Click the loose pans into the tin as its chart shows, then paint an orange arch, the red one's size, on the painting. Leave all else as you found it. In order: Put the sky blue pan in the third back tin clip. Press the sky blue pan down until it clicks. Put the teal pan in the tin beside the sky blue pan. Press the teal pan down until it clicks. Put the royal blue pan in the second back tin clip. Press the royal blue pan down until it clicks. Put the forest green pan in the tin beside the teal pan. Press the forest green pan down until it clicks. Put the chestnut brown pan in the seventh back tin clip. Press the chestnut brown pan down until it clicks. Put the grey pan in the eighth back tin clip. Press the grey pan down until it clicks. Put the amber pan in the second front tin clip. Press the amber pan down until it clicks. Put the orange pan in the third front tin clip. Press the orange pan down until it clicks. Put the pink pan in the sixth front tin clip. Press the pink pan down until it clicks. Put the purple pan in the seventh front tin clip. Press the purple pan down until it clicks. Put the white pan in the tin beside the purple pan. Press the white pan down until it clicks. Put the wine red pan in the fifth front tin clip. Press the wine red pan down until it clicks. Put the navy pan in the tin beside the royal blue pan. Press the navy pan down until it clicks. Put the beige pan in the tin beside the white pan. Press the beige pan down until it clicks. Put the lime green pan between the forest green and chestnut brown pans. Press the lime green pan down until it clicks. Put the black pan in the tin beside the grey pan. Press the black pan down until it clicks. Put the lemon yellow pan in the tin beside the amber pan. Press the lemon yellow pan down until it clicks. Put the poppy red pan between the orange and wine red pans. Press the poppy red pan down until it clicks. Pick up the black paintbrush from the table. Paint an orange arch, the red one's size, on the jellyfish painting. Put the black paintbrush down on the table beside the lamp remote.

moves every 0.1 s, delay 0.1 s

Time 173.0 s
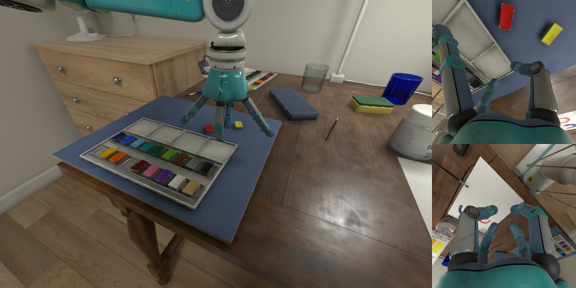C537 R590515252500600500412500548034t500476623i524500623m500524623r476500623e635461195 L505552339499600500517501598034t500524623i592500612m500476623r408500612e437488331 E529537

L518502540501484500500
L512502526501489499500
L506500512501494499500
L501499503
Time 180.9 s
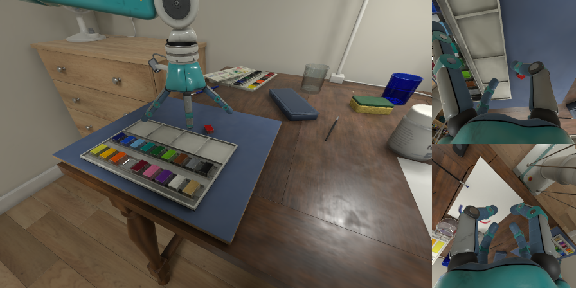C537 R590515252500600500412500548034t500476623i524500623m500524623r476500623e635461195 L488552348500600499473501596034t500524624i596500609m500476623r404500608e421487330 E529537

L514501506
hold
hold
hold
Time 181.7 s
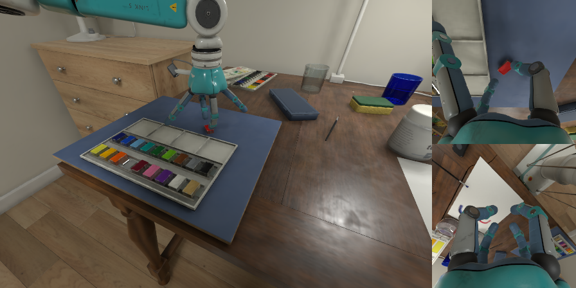C537 R590515252500600500412500548034t500476623i524500623m500524623r476500623e635462195 L493556351500600500464500593034t500524624i596500609m500476623r404500608e426490330 E529537

L499511499t500494500m500506500
L500507499t500494500
L500503499t500497499m500504499
L499501499t500495497i499500501m500508496r502500502
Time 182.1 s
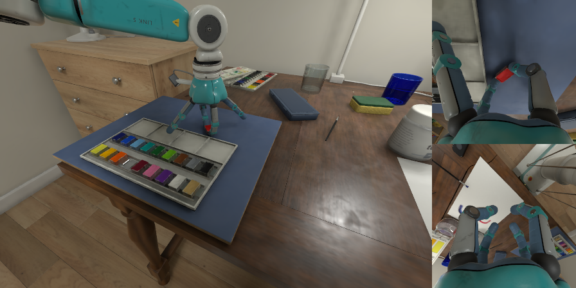C537 R590515252500600500412500548034t500476623i524500623m500524623r476500623e635462195 L493561351500600500463500593026t500520624i596500609m500480624r404500608e427492329 E529537

L499494499t500491495i496500504m500513494r505500504
L497485498500501500500i493500505m500513494
L489481491500507500500t500491496i494500505r505500504
L478485481500513500500i495500504r505500504
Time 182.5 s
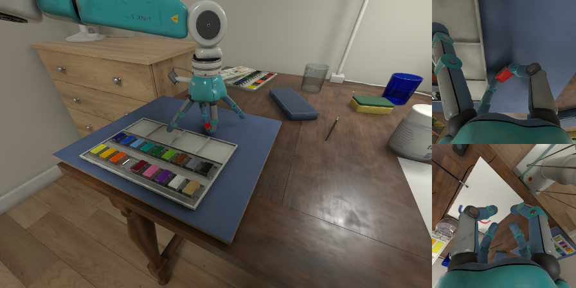C537 R590515252500600500412500548034t500476623i524500623m500524623r476500623e635462195 L492557350500600500464500593024t500519623i591500613m500481623r408500612e424490329 E529537

L466491471500520500500i494500504m500513494r505500504
L459496465499525499500r506500504
L455499462499527500500i495500503r506500504
L456499462500526500500i494500503r506500504
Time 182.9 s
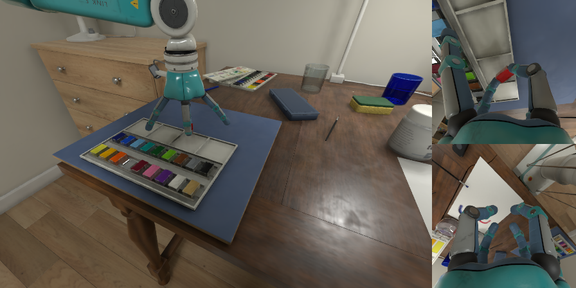C537 R590515252500600500412500548034t500476623i524500623m500524623r476500623e635462195 L477554338500600500495500600024t500519623i585500617m500481623r414500616e406485326 E529537

L456501462500526500500i494500503r506500503
L458503464499526500500
L466503470499521500500i495500503e472486485
L477503479499514500500i496500502r504500502e482489490
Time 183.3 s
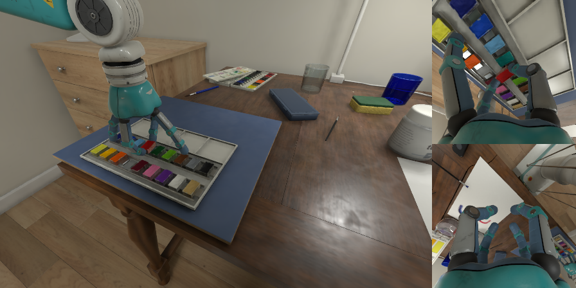C537 R590515252500600500412500548034t500476623i524500623m500524623r476500623e635462195 L459556322500600500534500594024t500519623i579500620m500481623r421500620e390479319 E529537

L488502489499507500500
hold
hold
hold
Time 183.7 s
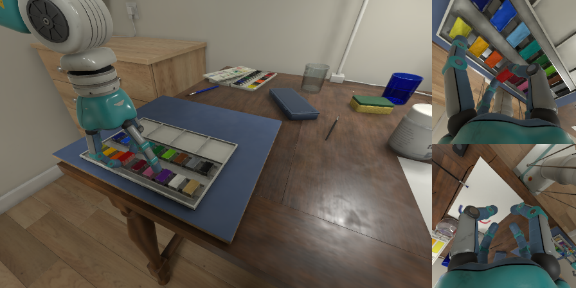C537 R590515252500600500412500548034t500476623i524500623m500524623r476500623e635461195 L455556318500600499542501591024t500519623i576500622m500481623r424500622e388477317 E529537

L500502501
L500505502
L499506501
L499504501t500493497m500510496
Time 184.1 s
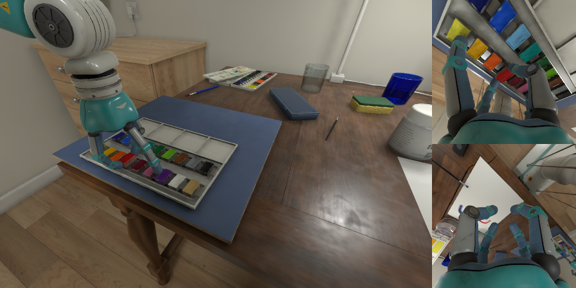C537 R590515252500600500412500548034t500476623i524500623m500524623r476500623e635461195 L455558319500600499542501591024t500519623i576500622m500481623r424500622e388478317 E529537

L499503500t500498499m500503499
Lt500501500m500499500
Lt500502500m500498500
Lt500503500m500497500
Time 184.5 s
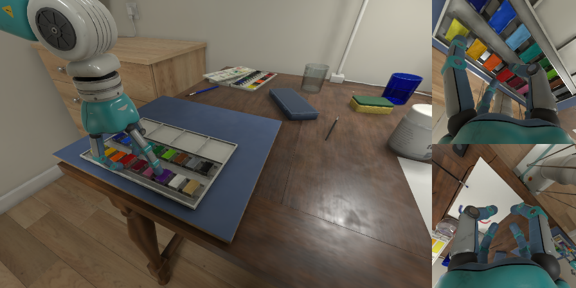C537 R590515252500600500412500548034t500476623i524500623m500524623r476500623e635461195 L455558319499600500542501591027t500520623i576500621m500480623r424500622e389479317 E529537

L499502500500500499500
hold
hold
L499501501i498500501
L499493501
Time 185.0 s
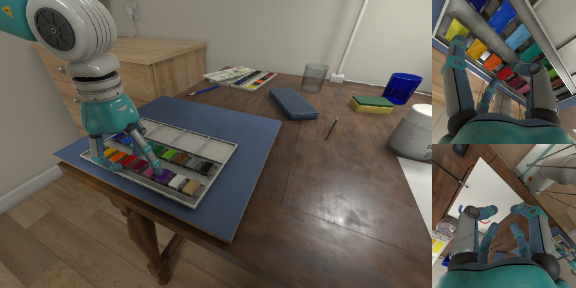C537 R590515252500600500412500548034t500476623i524500623m500524623r476500623e635461195 L455558319500600500542500591032t500523623i577500621m500478623r424500622e388479317 E529537

L498486499
L494488488i503500499r496500498
L490495478i511500494m500499500r488500493
L492501483t500501500i514500492r486500492
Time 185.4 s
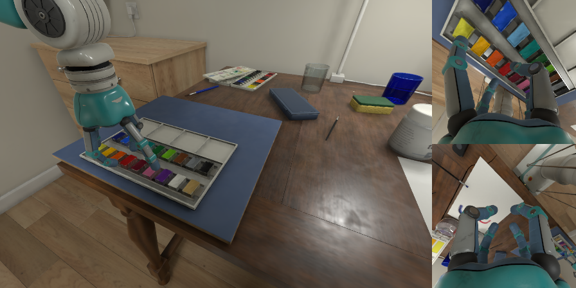C537 R590515252500600500412500548034t500476623i524500623m500524623r476500623e635461195 L453555316500600500542500591032t500523623i577500621m500477623r422500621e386476315 E529537

L497504494i514500491r489500493
L500506499i511500492r490500493
L500507500i508500494r496500496
L500509499i505500496
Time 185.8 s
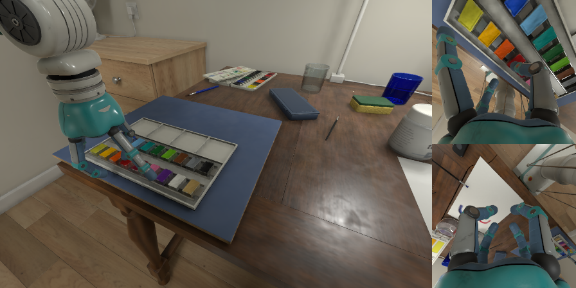C537 R590515252500600500412500548034t500476623i524500623m500524623r476500623e635461195 L452557313500600500542500591033t500523623i592500612m500477623r409500613e385477315 E529537

L499511498r497500497
L498511498t500503502r498500498
Lt500504503i501500499r497500497
Lt500506504
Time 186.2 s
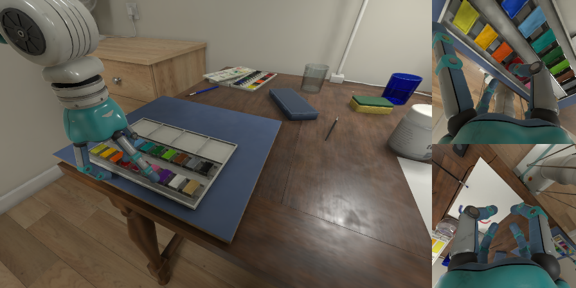C537 R590515252500600500412500548034t500476623i524500623m500524623r476500623e635462195 L453558314501600502542498591030t500520620i595500610m500477623r410500614e385478315 E529537

Lt500507505
L497507496t500508506
L497500496t500509506
L498493497t500509505
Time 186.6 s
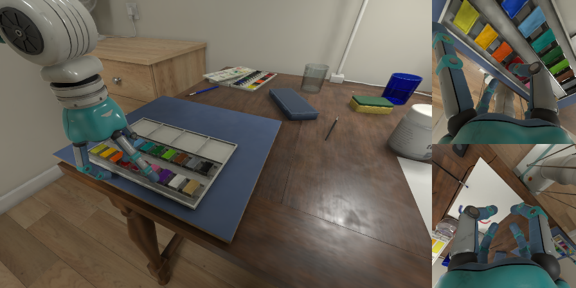C537 R590515252500600500412500548034t500476623i524500623m500524623r476500623e635461195 L452557313501600502542498591032t500522623i595500610m500477623r410500614e385478315 E529537

L499487499
L501480499t500502500
L511467496t500497498e506485506
L523460492t500496498e519488514
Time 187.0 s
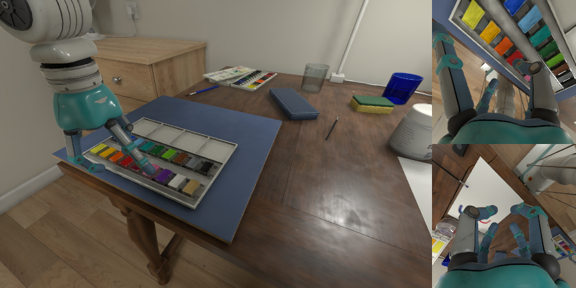C537 R590515252500600500412500548034t500476623i524500623m500524623r476500623e635461195 L454549312500600500542500591037t500527625i595500610m500477623r410500614e386473316 E529537

L535471488t500496498
L542486485500500501500t500498499
L545484484
L544476485
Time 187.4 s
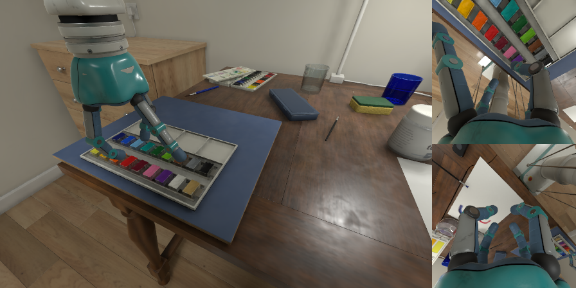C537 R590515252500600500412500548034t500476623i524500623m500524623r476500623e635462195 L472539306500600500542500591034t500524623i595500610m500477623r410500614e403478326 E529537

L535476488
L524483491
L511491495
hold
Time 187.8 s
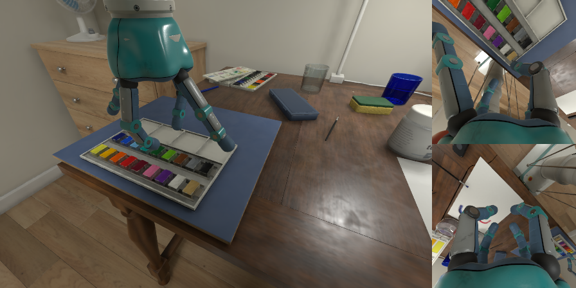C537 R590515252500600500412500548034t500476623i524500623m500524623r476500623e635462195 L483532303500600500542500591034t500524623i595500610m500477623r410500614e417478330 E529537

L500499499
L500499499
Lm500499500r492500493
Lt500507502i499500501m500493502r496500496
Lt500520504i491500506m500477504r504500502
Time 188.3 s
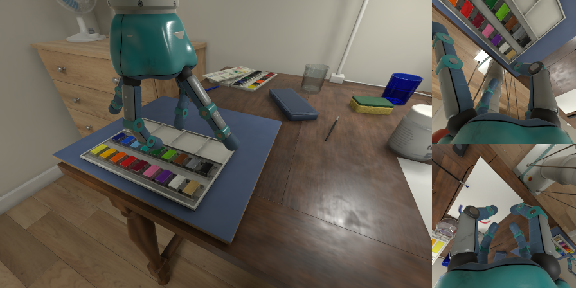C537 R590515252500600500412500548034t500476623i524500623m500524623r476500623e635462195 L483532303500600500542500591037t500525624i595500610m500475624r408500612e417478330 E529537

Lt500536503i483500511m500463503r515500509
Lt500539499i480500512m500461499r517500510
Lm500470496r512500506
Lt500517496i492500504
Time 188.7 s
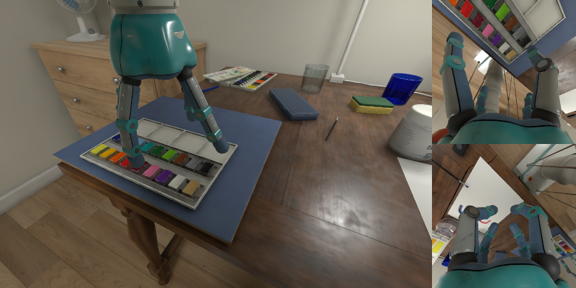C537 R590515252500600500412500548034t500476623i524500623m500524623r476500623e635462195 L483532303500600500542500591118t500566626i576500622m500435626r427500624e417478330 E529537

Lt500508497m500492497r500500499
Lr498500497
Lt500500499r497500497
B500500504
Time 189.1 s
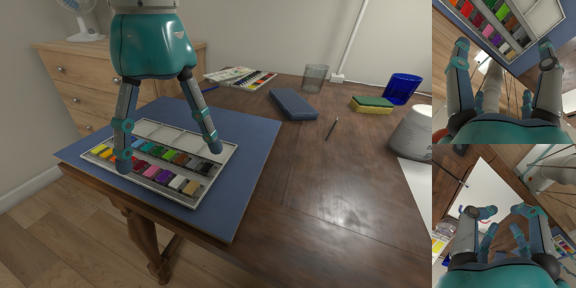C537 R590515252500600500412500548034t500476623i524500623m500524623r476500623e635462195 L483532303500600500542500591126t500573623i573500623m500427623r430500625e417478330 E529537

Lr497500498 B500500511
B500500521
B500501530
R499499500 L499499499 B500502537
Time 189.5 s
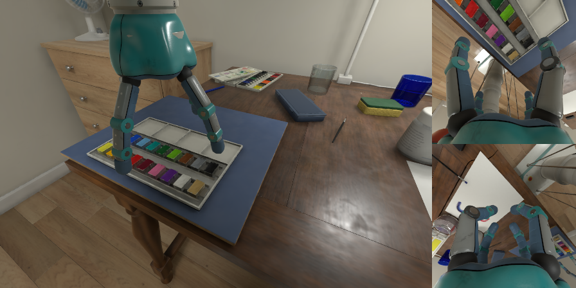C537 R590515252500600500412500548034t500476623i524500623m500524623r476500623e635462195 L483532303500600500542500591126t500572623i573500623m500427623r428500623e417478331 E529537

L499499500 B500503544
R500499501 B500504551
B500505557
B500507562
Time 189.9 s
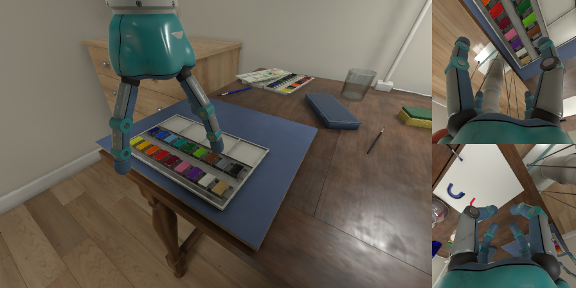C537 R590515252500600500412500548034t500476623i524500623m500524623r476500623e635462195 L483532303500600500542500591126t500572623i573500623m500427623r428500623e417478331 E529537

B500509567
R499499500 L499499500 B500511572
R499499500 B500513576
B501515578
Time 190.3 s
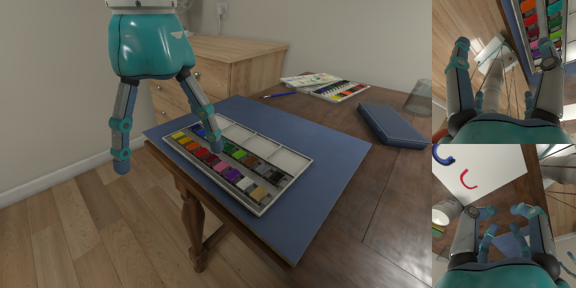C537 R590515252500600500412500548034t500476623i524500623m500524623r476500623e635462196 L483532303500600500542500591126t500572623i573500623m500427623r428500623e416478330 E529537

B502518581
R500499501 B503520582
B503522580
B504525576
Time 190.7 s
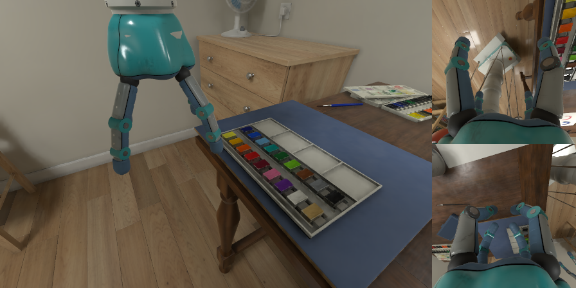C537 R590515252500600500412500548034t500476623i524500623m500524623r476500623e635462196 L483532303500600500542500591126t500572623i573500623m500427623r428500623e416478330 E529537

B504527575
B504530569
B503532563
B503534560
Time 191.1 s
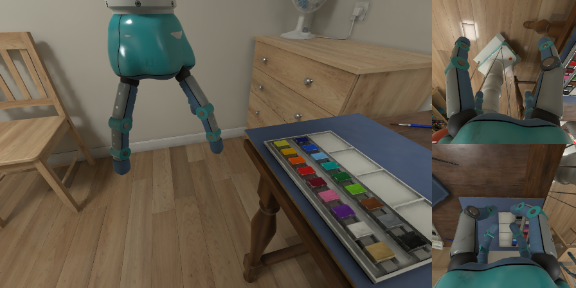C537 R590515252500600500412500548034t500476623i524500623m500524623r476500623e635462196 L483532303500600500542500591126t500572623i573500623m500427623r428500623e416478330 E529537

L500499500 B502536555
B502538551
B501541545
R499499499 B502543535
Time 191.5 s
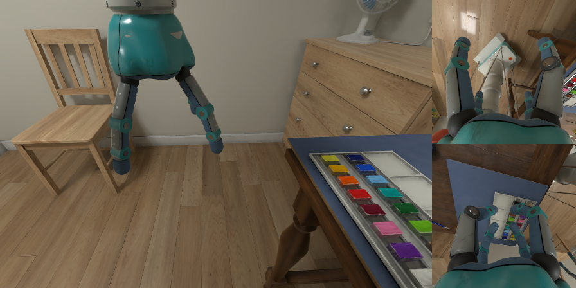C537 R590515252500600500412500548034t500476623i524500623m500524623r476500623e635462196 L482532303500600500542500591126t500572623i573500623m500427623r428500623e416478330 E529537

B501545529
B500546520
B499548512
R500498497 B498548514
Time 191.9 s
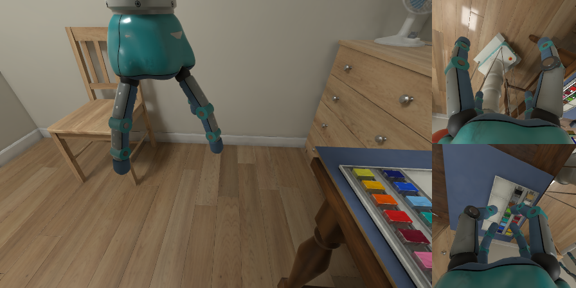C537 R590515252500600500412500548034t500476623i524500623m500524623r476500623e635462195 L483532303500600499542501591126t500572623i573500623m500427623r428500623e416478330 E529537

B498549510
B497549507
L500499500 B490550501
B478549503
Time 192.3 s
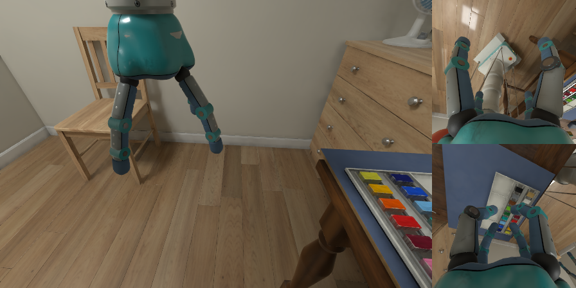C537 R590515252500600499412500548034t500476623i524500623m500524623r476500623e635462194 L483532303500600499542501591126t500572623i573500623m500427623r428500623e416478329 E529537

B465546522
B456545526
B447543526
B439542526
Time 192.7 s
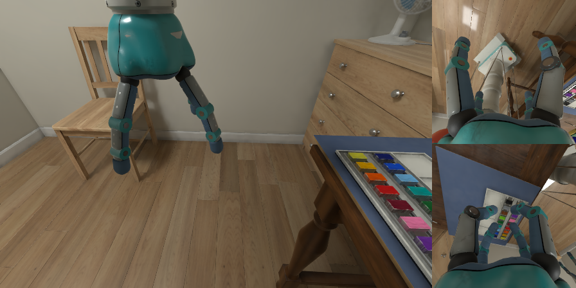C537 R590515252500600500412500548034t500476623i524500623m500524623r476500623e636462197 L483532303500600499542501591126t500572623i573500623m500427623r428500623e418478332 E529537

B435541526
B432540526
B431538526
B433537526
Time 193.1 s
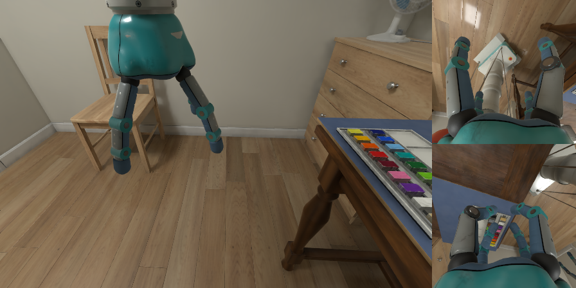C537 R590515252500600500412500548034t500476623i524500623m500524623r476500623e635462195 L483532303500600500542500591126t500572623i573500623m500427623r428500623e416478330 E529537

B437536526
B443535527
B451534527
B461534527
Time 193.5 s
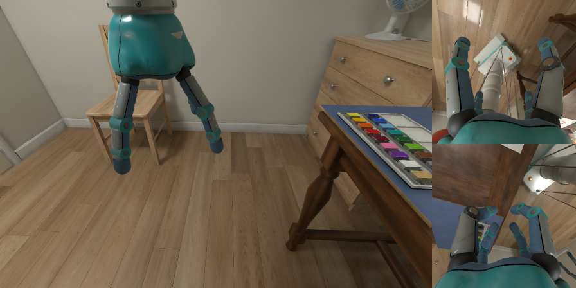C537 R590515252500600500412500548034t500476623i524500623m500524623r476500623e635462196 L483532303500600500542500591126t500572623i573500623m500427623r428500623e417478331 E529537

B473534527
B485534526
B493534524
B496534512
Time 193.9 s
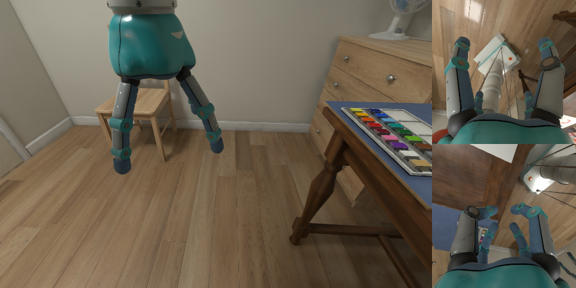C537 R590515252500600500412500548034t500476623i524500623m500524623r476500623e635462195 L483532303500600500542500591126t500572623i573500623m500427623r428500623e416478330 E529537

B497535491
L501498498 B497535478
R500498497 B496534470
B496533466
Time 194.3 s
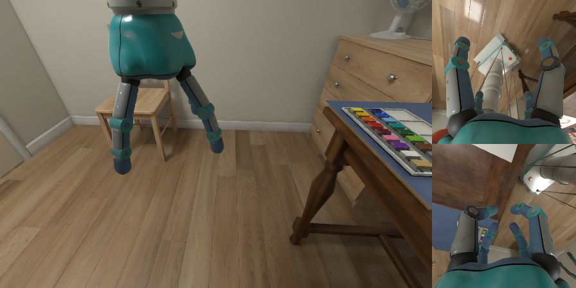C537 R590515252500600500412500548034t500476623i524500623m500524623r476500623e635462195 L483532303500600500542500591126t500572623i573500623m500427623r428500623e417478330 E529537

B496532468
R499499500 B497531460
L500499499 B497530453
L501499499500501500500 B496528448
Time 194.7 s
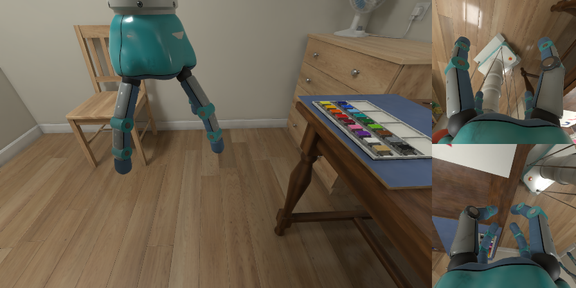C537 R590515252500600500412500548034t500476623i524500623m500524623r476500623e635462195 L483532303500600500542500591126t500572623i573500623m500427623r428500623e417478330 E529537

B496526443
B497524444
R500499500 B498522438
B498521429
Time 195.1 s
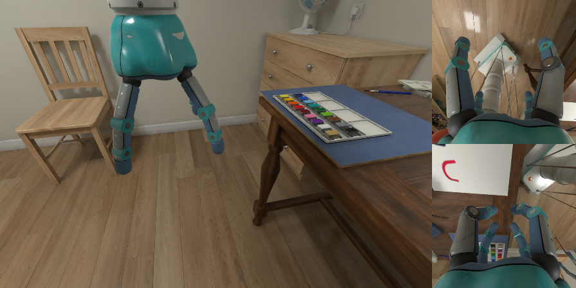C537 R590515252500600500412500548034t500476623i524500623m500524623r476500623e635462195 L483532303500600499543501590126t500572623i573500623m500427623r428500623e417478330 E529537

B498519423
R500499498 L500498499 B499516425
B500513423
B500511418
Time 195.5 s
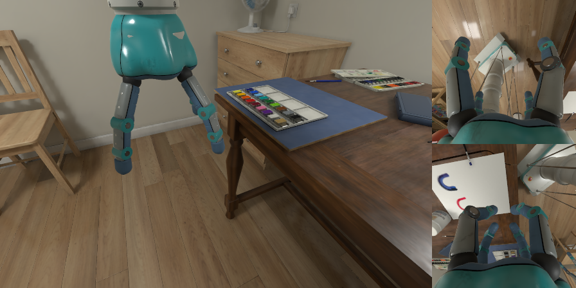C537 R590515251500600500412500548034t500476623i524500623m500524623r476500623e635462195 L483532303500600500543500590126t500572623i573500623m500427623r428500623e417478330 E529537

L501499500 B501509413
B502505417
B502503416
B502501412
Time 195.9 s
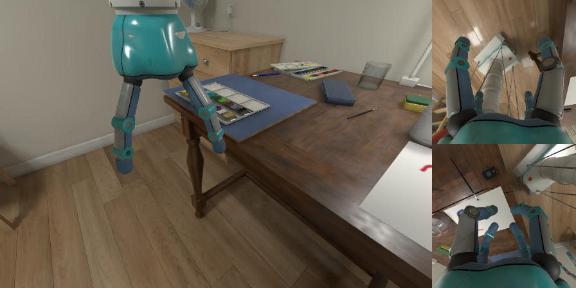C537 R590515251500600500412500548034t500476623i524500623m500524623r476500623e635462194 L483532303500600499543501590126t500572623i573500623m500427623r428500623e417478330 E529537

R500498499 B503498414
L500499499 B503495415
B503493415
B502491416
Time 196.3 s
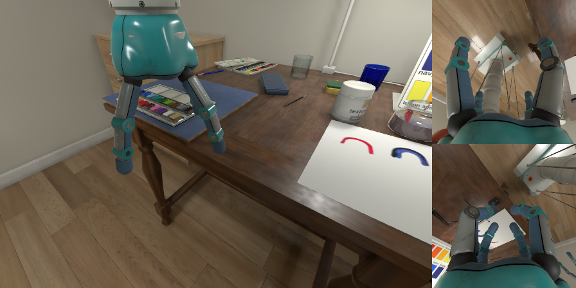C537 R590515251500600500412500548034t500476623i524500623m500524623r476500623e635462194 L483532303500600499543501590126t500572623i573500623m500427623r428500623e417478330 E529537

R500499499 B501488420
B501486424
B501483428
L501499500 B501481434
